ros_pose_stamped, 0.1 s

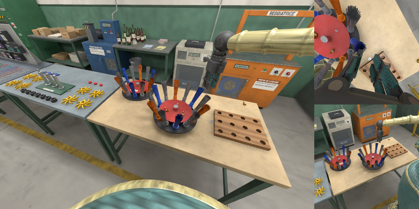R 792 -110 258, 0 0 -100, 50 -87 0, 30. Base. Camera 131 23 627, 72 21 -67, 28 -96 0
pose: {position: {x: 0.7917, y: -0.1100, z: 0.2580}, orientation: {x: -0.966, y: -0.257, z: 0.001, w: 0.001}}
gripper: {position: 0.0302}
base: {forward: 0.0000, left: 0.0000, turn_left: 0.000}

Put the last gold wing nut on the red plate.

pose: {position: {x: 0.8200, y: -0.1561, z: 0.2456}, orientation: {x: -0.971, y: -0.238, z: 0.001, w: 0.000}}
gripper: {position: 0.0307}
